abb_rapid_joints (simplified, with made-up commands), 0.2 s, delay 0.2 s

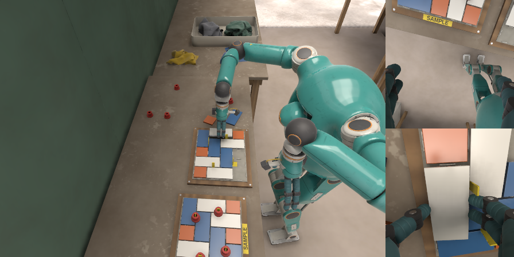R joints 80 57 -70 111 84 -78 -8, 427 -123 47, 3 13 -99, 18 97 13, 50, tips 0 -35 145, 12 33 146, -12 33 146. L joints 83 101 -43 121 -62 105 -43, 322 346 284, 0 0 -100, 0 -100 0, 126, tips 0 75 145, 12 -74 147, -12 -74 147. Torso joints 475. Base. Camera 600 754 995, -3 -69 -72, -99 9 -5
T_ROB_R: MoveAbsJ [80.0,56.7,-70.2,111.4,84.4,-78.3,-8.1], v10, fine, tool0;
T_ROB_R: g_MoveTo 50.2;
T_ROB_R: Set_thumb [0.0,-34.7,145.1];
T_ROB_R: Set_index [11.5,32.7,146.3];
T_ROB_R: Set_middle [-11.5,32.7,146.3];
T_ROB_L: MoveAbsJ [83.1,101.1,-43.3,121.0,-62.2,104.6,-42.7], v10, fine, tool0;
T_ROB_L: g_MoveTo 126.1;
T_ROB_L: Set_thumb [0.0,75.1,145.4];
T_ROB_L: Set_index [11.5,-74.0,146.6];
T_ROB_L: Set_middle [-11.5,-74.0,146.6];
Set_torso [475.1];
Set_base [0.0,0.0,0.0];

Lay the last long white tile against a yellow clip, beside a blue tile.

T_ROB_R: MoveAbsJ [79.1,56.0,-70.8,110.9,83.3,-77.6,-8.0], v20, fine, tool0;
T_ROB_R: g_MoveTo 35.3;
T_ROB_R: Set_thumb [0.0,-25.9,143.4];
T_ROB_R: Set_index [11.5,26.0,145.3];
T_ROB_R: Set_middle [-11.5,26.0,145.3];
Set_base [0.0,0.1,0.0];
